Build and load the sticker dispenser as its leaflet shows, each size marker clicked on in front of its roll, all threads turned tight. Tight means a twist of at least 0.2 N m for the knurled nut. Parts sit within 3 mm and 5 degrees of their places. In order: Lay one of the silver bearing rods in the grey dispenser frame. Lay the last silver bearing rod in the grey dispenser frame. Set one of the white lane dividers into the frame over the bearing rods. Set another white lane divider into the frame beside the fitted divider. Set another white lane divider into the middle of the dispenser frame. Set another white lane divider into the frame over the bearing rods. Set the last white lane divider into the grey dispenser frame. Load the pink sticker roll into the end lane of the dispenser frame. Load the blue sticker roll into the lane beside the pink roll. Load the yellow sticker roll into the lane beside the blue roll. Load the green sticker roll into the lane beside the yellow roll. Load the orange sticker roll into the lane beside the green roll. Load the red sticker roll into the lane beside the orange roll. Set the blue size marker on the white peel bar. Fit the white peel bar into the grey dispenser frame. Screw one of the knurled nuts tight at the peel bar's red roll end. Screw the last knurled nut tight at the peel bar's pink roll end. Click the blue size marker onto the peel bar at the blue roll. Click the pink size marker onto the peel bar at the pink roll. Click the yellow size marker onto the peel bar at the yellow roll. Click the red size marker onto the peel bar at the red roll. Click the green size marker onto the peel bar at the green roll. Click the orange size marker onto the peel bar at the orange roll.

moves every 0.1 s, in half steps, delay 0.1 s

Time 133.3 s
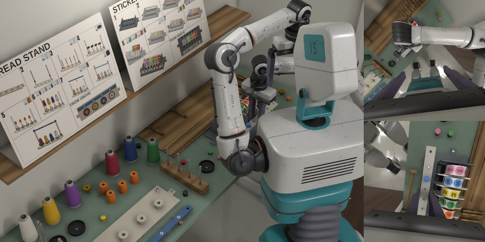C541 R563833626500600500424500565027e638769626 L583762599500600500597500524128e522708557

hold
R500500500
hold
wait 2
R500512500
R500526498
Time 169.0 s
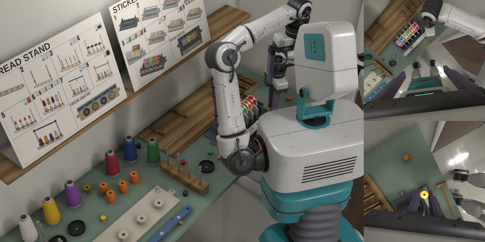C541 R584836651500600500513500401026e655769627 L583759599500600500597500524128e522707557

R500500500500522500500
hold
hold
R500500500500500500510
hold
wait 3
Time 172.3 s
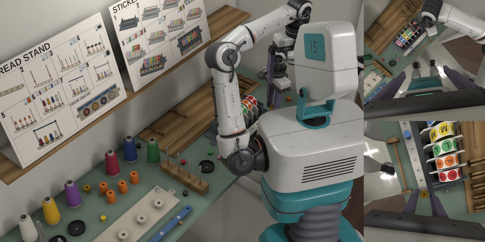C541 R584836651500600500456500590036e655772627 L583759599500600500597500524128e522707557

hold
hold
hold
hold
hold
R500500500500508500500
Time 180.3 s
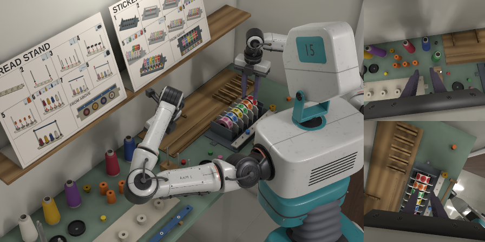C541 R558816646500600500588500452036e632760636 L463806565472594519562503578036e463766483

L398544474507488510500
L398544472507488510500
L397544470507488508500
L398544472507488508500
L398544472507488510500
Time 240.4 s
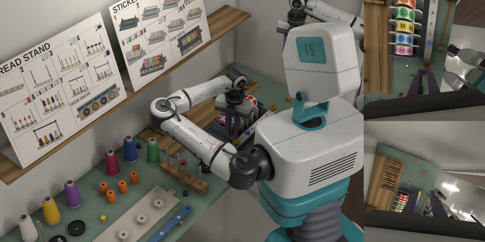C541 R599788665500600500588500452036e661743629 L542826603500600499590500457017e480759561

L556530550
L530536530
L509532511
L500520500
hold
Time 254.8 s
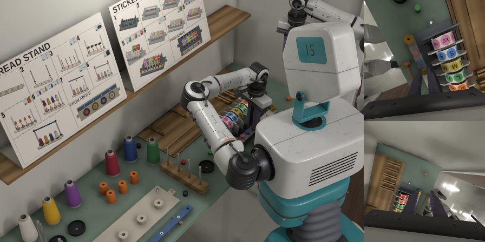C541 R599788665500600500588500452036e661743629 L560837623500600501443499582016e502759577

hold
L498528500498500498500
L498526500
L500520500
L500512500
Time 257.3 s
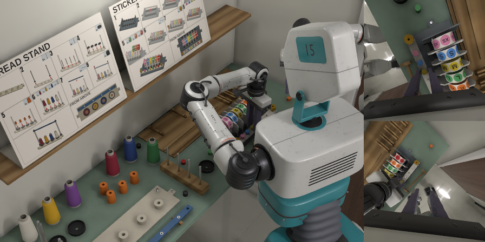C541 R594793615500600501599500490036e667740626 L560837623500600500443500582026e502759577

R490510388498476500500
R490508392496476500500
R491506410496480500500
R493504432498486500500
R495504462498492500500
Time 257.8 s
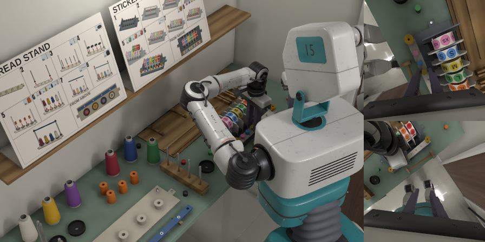C541 R592795591500600501600500508036e660735625 L560837623500600500443500582026e502759577

hold
R500500498
hold
hold
hold
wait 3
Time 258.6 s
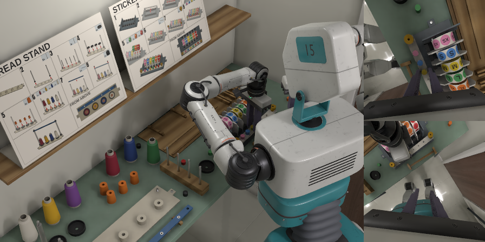C541 R592795588500600500599500511036e658733625 L560837623500600500443500582026e502759577

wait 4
L500494500
L498466500
L492434497500502500500
R500500500 L467426484500514500500
L442432472500526500500
L425442464500532500500
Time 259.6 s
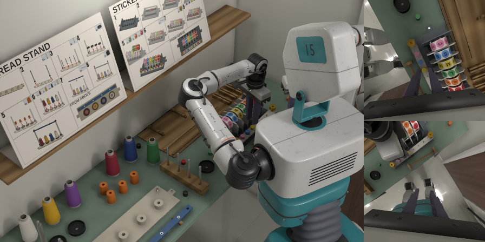C541 R592795588500600500599500511036e658734625 L557825622500600500447500585026e499754574

L417452460498534502500
L415456460498536502500
L415456458498538500500
L417456458498536500500
L421460462498534500500e455492441
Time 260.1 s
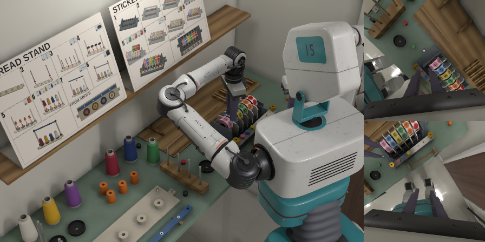C541 R592795588500600500599500511036e658734625 L535811611500600500477500597026e482751558

L435466469498528502500
L452474478500522502500
L473486488
L490496497498504500500
L500500500
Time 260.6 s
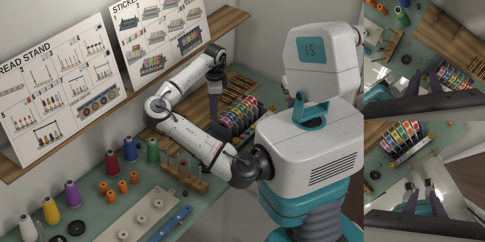C541 R592795588500600500599500511036e658734625 L520803604500600501500499600026e473750546

hold
hold
hold
B500500495
B500500481
B500500463
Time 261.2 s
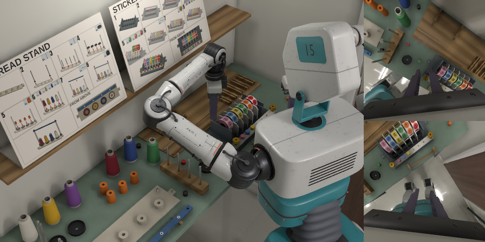C541 R592795588500600500599500510036e658734624 L520803604500600500501500600026e473750547

L502500502 B500500449
B500500444
R502500500 B500500448
B500500461
B500500480
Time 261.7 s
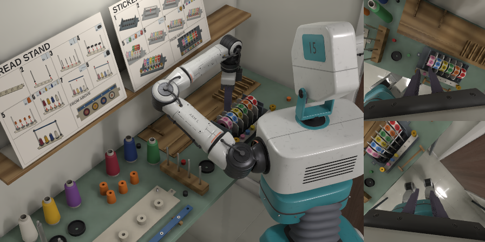C541 R604795588500600500600500492036e675734612 L536803616500600500519500598026e479750569

R498500500
L498500498
R498500500
hold
hold
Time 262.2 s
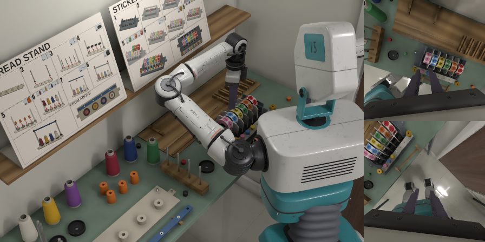C541 R606795587500600500599500489036e678734609 L539803618500600500522500598026e481750572

L479512486500486500500
L458524469500474500500
L445532462500466500500
L443534460500462500500
L443534460498462500500
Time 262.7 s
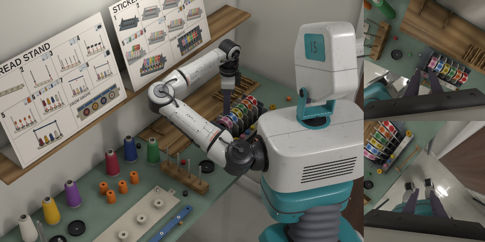C541 R606795587500600500599500489036e678734609 L531807613500600500506500600026e474753566

L443532460498462500500
L443532460500462500500
L443532458500462500500
L443532460498462502500
L445534460498462502500e475520436
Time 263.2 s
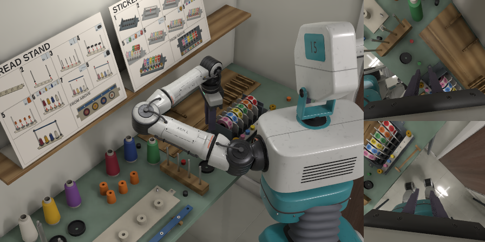C541 R606795587500600500599500489036e678734609 L516817602501600500469500595026e463760549

L445534460500464500500e479520429
L443532460500464500500
L443532460500462500500
L445534460498462500500
L451544466498468502500
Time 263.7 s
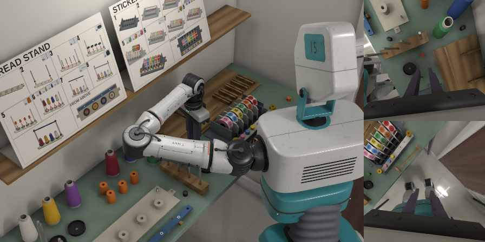C541 R606795587500600500599500489036e678734609 L500826591501600500438500578026e457767529

L460552473498476502500
L477546484500486500500
L492534495
L500518500
L500506500
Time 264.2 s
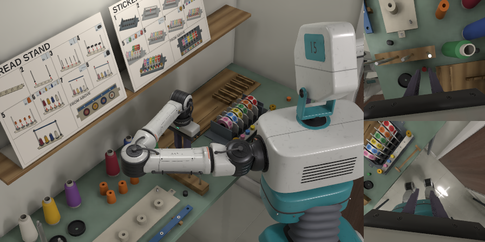C541 R606795587500600500599500489036e678734609 L492838585501600500424501565026e456773518

hold
L500500500
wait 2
L502522500
L502542498
L500532498
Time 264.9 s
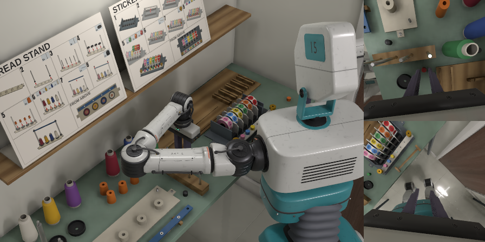C541 R606795587500600500599500489036e678734609 L492840585500600500424501565026e456773518

hold
hold
hold
L500500500500500502474
hold
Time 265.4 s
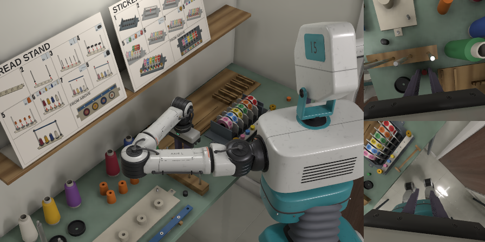C541 R606795587500600500599500489036e678734609 L492844584500600500424500565026e456774518

L500500500500500500500
hold
hold
hold
L506482504
L515446509500502500500
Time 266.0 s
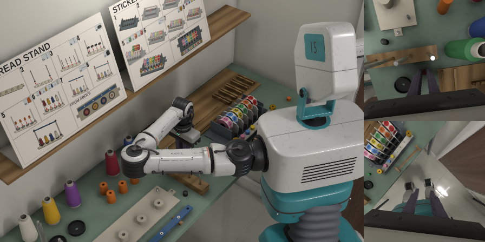C541 R606795587500600500599500489036e678734609 L492844584500600500424500565017e456773519

L532426522500504500500
L555430538500506500500e505462572
L572438551498506500500
L578442554498506500500
L582448556500508498500
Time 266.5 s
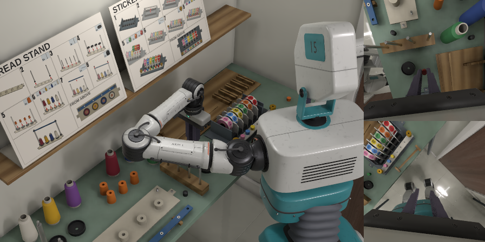C541 R606795587500600500599500489036e678733609 L503827592499600499427500568017e457766533

L585456558502508498500
L589470559502508500500e549458595
L591482561502508500500
L591490563502508498500
L591498563502508498500
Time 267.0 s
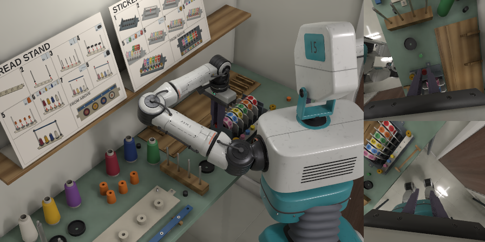C541 R606795587500600500599500489036e678733609 L527817608499600499432500573017e470755560

L593504563502508500500
L593508563502508500500
L591512563502508498500
L589518563502508498500e585502560
L589524561502508500500
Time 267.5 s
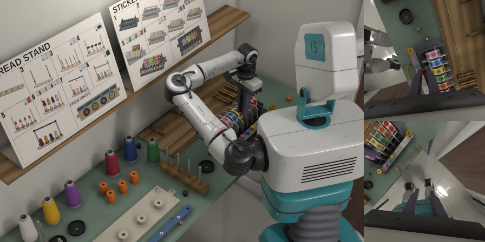C541 R606795587500600500599500489036e678733609 L552818625500600499437501578017e491754583

L589528561502508500500
L580538556502506500500
L564548547502506500500
L540550531
L517542517502502498500
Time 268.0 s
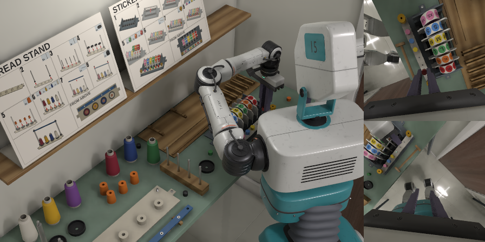C541 R606795587500600500599500489036e678733609 L576829641499600499443501582017e518760596

L502526506
L498512500
hold
hold
hold
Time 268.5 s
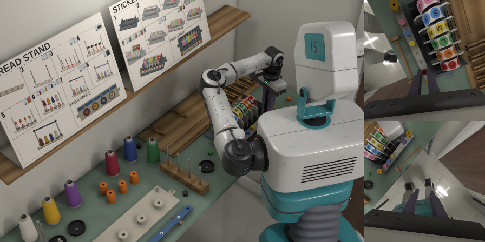C541 R606795587500600500599500489036e678733609 L577833642500600499443500582017e518762596

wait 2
L500508502502500500500
L500516504
L498520502
L500518500
hold
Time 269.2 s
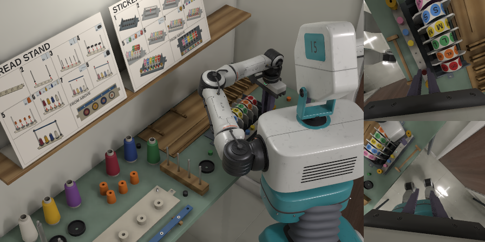C541 R606795587500600500599500489036e678733609 L577837643500600500443500583017e517764597

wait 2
L500510500
L500516500
L500522500
L498526500
L498528500
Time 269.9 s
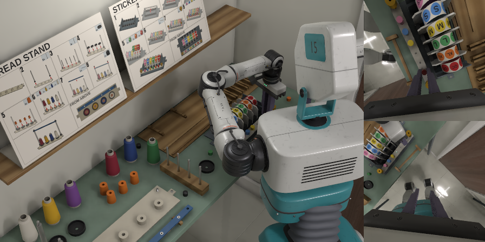C541 R606795587500600500599500489036e678733609 L577837643500600501443499582017e517764597

L498528500
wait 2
L498520500
L498512500
L498506500
L498500500
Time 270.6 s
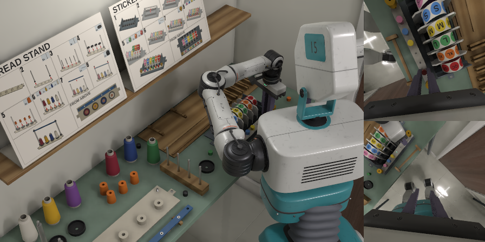C541 R606795587500600500599500489036e678734609 L577837643500600501444500583016e517764597

hold
hold
L498498500
L498496500
hold
hold
hold
L498496500500500500510
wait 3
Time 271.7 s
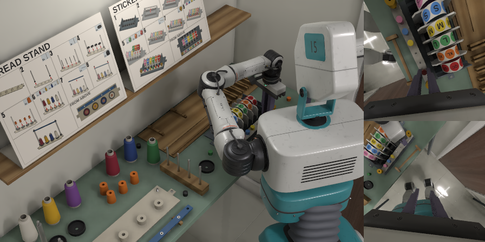C541 R606795587500600500599500489036e678733609 L577837643501600500444500583027e517764596

hold
hold
L500482498
L498448498
L481432485
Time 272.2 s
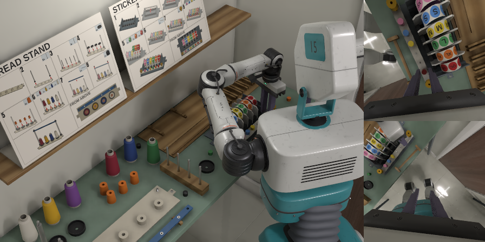C541 R606795587500600500599500489036e678733609 L576833642500600500444500583026e517763596

L453440463
L429458443
L417474436
L415484434e410484449
L415492432
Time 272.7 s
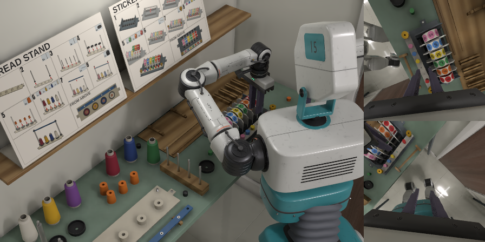C541 R606795587500600500599500489036e678733609 L561821630501600501444499583026e500755589

L414498430
L413502432
L415508432
L415518432
L417528434496500502500
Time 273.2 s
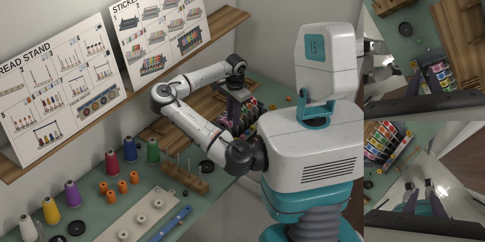C541 R606795587500600500599500489036e678734609 L537821612501600501444499583026e477756571

L419538436e442528418
L430548445e452526421
L445556456
L464554473
L483544489
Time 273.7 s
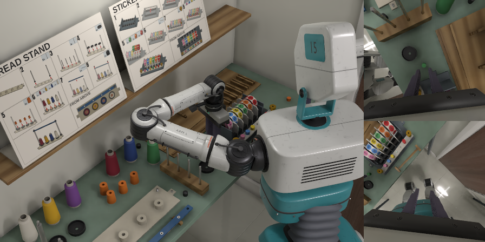C541 R606795587500600500599500489036e678734609 L519833597500600500444500583026e462764549

L496526498
L500512500
hold
hold
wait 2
L500522500
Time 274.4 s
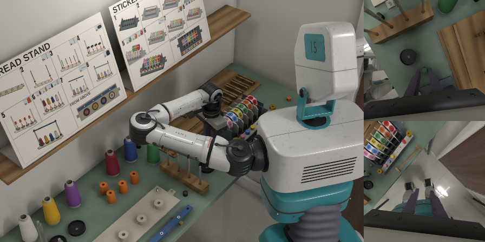C541 R606795587500600500599500489036e678734609 L518838596500600500444500583026e461767547

L498542500
L498532498
L498510500
L500500500
L500500500
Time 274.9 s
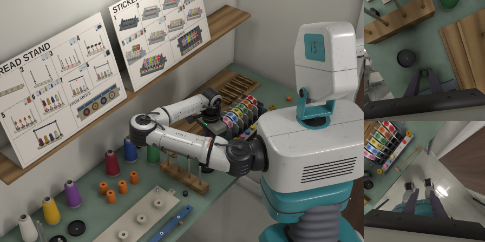C541 R606795587500600500599500489036e678734609 L517844596500600500444500583026e461769548

L500500500500500500474
hold
hold
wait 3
L502494500
L506466504
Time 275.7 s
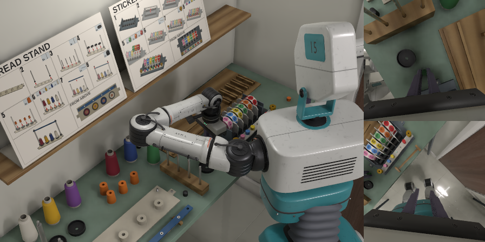C541 R606795587500600500599500489036e678734609 L517844596500600500444500583016e461769548

L515436511
L534426525
L553430536e533458560
L566440545e544458571
L572452551e554460574
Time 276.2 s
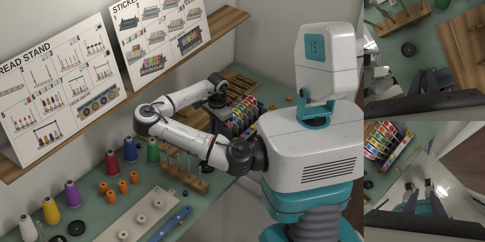C541 R606795587500600500599500489036e678733609 L524829601500600500444500583016e465762555

L578470554
L583484558
L585496558
L585504558
L583514558
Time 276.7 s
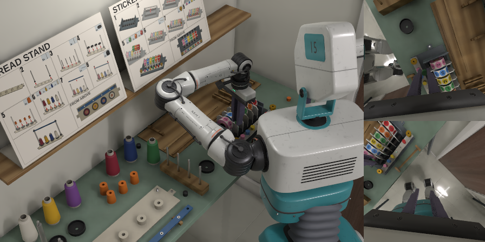C541 R606795587500600500599500489036e678734609 L546822616499600499444501583016e483755577

L578522554
L564536545
L545546533
L521544516
L506532506
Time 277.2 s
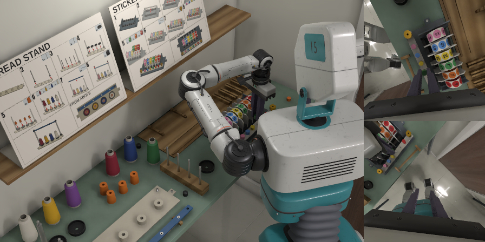C541 R606795587500600500599500489036e678734609 L565829629499600499443501582016e501759590

L500516502
L498506500
hold
hold
L500500500
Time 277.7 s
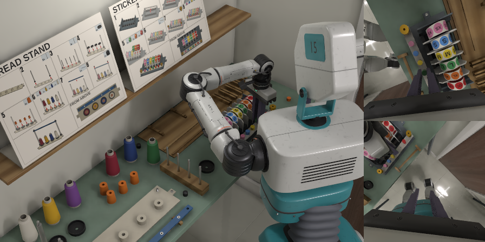C541 R606795587500600500599500489036e678734609 L566833630500600500444500583016e502761591

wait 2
L500508500
L500516498502498500500
L500518498
L500516500
L500510500
hold
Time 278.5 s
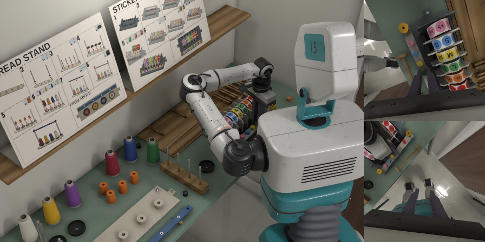C541 R606795587500600500599500489036e678734609 L566837629500600500443500582016e501762591

hold
L500510500
L500516500
L500520500
L500526500
L500526500
L500528500e498508500
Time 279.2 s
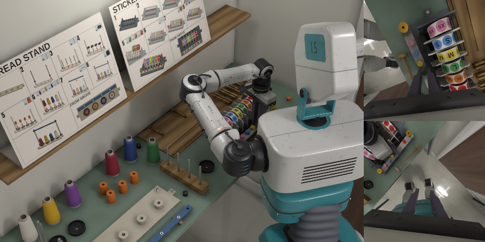C541 R606795587500600500599500489036e678734609 L566837629500600501443499582016e501763591

Le502506502
L500526500
L500520500
L500512500
L500504500
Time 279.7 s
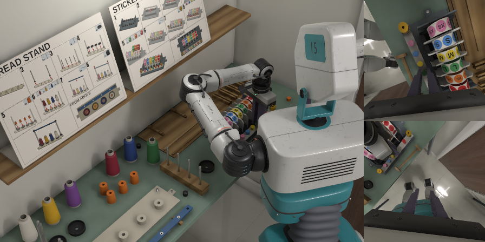C541 R606795587500600500599500489036e678734609 L566837629500600501443499582016e501762591

L500500500
L500498500
hold
hold
hold
L500496500
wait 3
R500500500500500500490 L500496500500500500510
hold
hold
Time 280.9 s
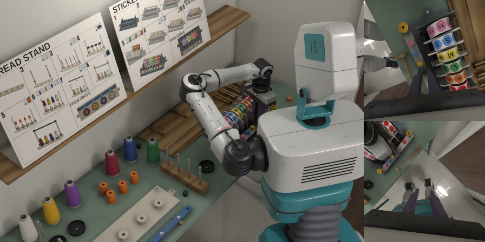C541 R606795587500600500599500489036e678734609 L566837629500600501443500582016e501762591

hold
hold
hold
hold
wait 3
L500482500
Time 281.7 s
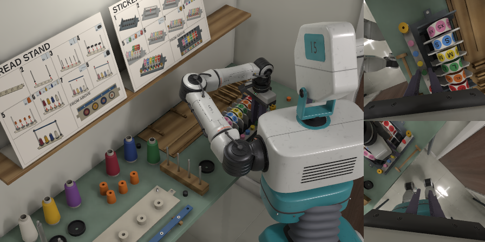C541 R606795587500600500599500489026e678734609 L566837629500600501443500582026e501762591

L500450498
R501508518500498500500 L495426484
R500520548500492500500 L487420461
R500532576500488500500 L479424441
R499536590500488500500 L475430430
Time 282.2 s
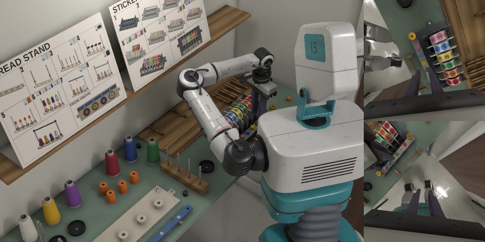C541 R606798594500600500600500493026e679736610 L564821624500600501443499582026e499755588

R499538596502486500500 L474436424
R499540598502486500500 L474438420e461464457
R499540598502486500500 L474438422e464464455
R499538598502486500500 L474438424e469468456
R499538598502486500500 L477446432e473476462
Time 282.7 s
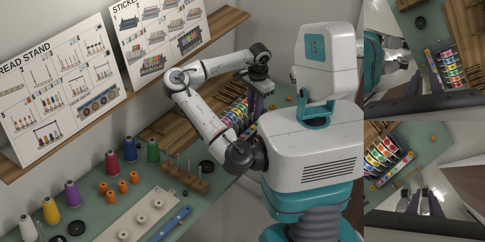C541 R606809621500600499600500506026e680748616 L557803603500600502443499582026e488745576

R499538598502484502500 L482458445e480482469
R499540598502484502500 L487474465e488488479
R498540600502486500500 L495488484
R498538600502486500500
R497538598504486502500
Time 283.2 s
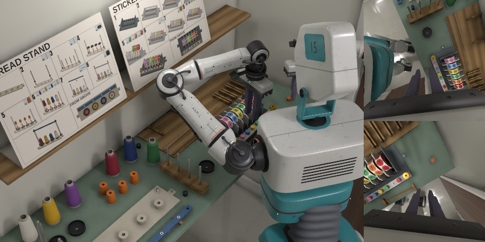C541 R606819647500600499598500519026e676757620 L553795593500600501443499582026e483741569

R497538598504486502500
R497538598502486500500
R497544589502486500500
R497552568502490502500
R497548544502494502500
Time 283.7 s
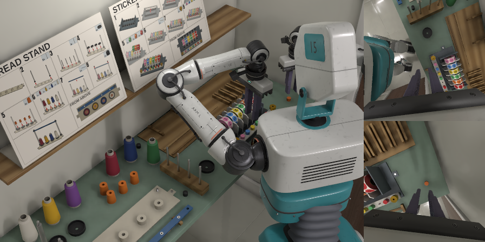C541 R606833673500600499595500532026e663766625 L553795593500600501443500582026e483741569

R498536520
R498522506
R498510502
R498504500502500500500
hold
